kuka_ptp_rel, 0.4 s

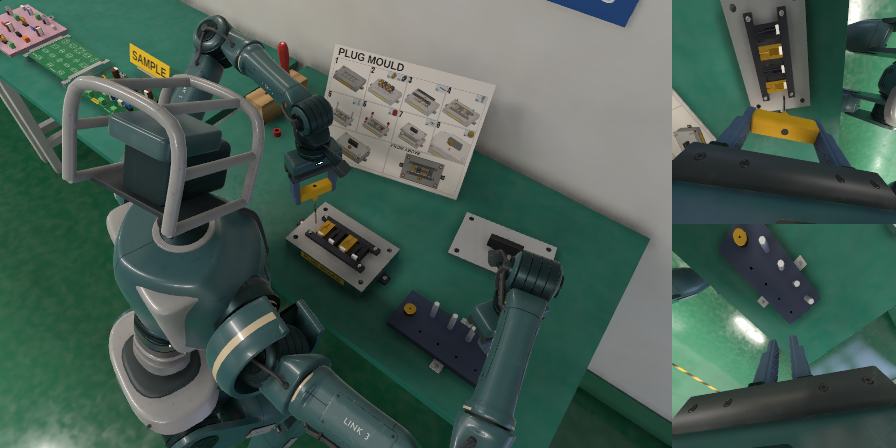R joints 130 76 -108 105 -75 109 -46, 381 -401 182, -1 0 -100, 97 -24 -1, 16. L joints 124 29 -96 117 -58 86 -10, 321 63 176, 0 0 -100, -100 10 0, 75. Torso joints 259. Base. Camera -48 -517 944, 37 49 -79, 82 -57 2

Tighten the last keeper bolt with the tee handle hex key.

R: PTP_REL {A1 0.06, A2 -0.03, A3 0.03, A4 -0.04, A5 0.04, A6 0.07, A7 0.00}
L: PTP_REL {A1 7.07, A2 -1.20, A3 -7.70, A4 -2.35, A5 4.38, A6 -4.17, A7 42.28}
L: GRIP(65.8)
